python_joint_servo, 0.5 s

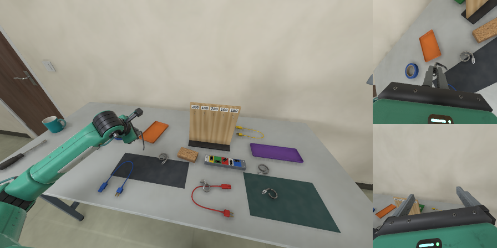R joints 30 57 34 139 -114 84 16, 449 -419 551, 99 14 -7, 15 -98 14, 110. L joints 39 51 -33 127 -140 90 -8, 587 286 211, 65 -1 -76, -63 -56 -53, 11. Torso joints 692. Base. Head 5 39. Camera 139 7 645, 77 7 -63, 9 -100 0
right.servo_j([0.527, 0.990, 0.598, 2.426, -1.989, 1.469, 0.280])
right.gripper.move(0.110)
left.servo_j([0.674, 0.892, -0.574, 2.212, -2.444, 1.573, -0.140])
left.gripper.move(0.011)
torso.move(0.692)
base.move(0.000, 0.000, 0.000)
head.move(0.087, 0.681)

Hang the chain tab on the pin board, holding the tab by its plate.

right.servo_j([0.527, 0.990, 0.600, 2.426, -1.987, 1.469, 0.279])
left.servo_j([0.879, 0.750, -0.791, 2.223, -2.543, 1.715, -0.358])
left.gripper.move(0.000)
